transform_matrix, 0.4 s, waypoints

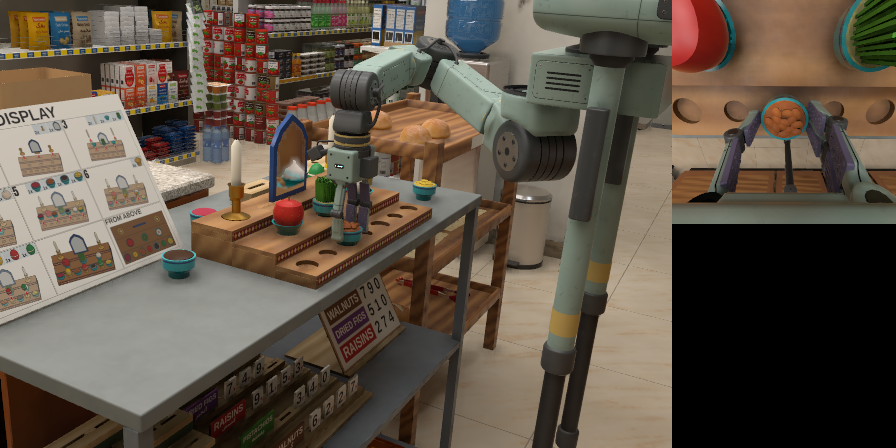R 500 167 55, -1 0 -100, 0 -100 0, 59. Base. Camera -90 1286 475, 46 -83 -31, -87 -50 5
matrix: 1.000 0.000 -0.006 0.500 0.000 -1.000 -0.003 0.167 -0.006 0.003 -1.000 0.055; gripper: 0.059
base: 0.000 0.000 0.000

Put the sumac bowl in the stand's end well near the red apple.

matrix: 1.000 0.000 -0.006 0.500 0.000 -1.000 -0.003 0.167 -0.006 0.003 -1.000 0.056; gripper: 0.070
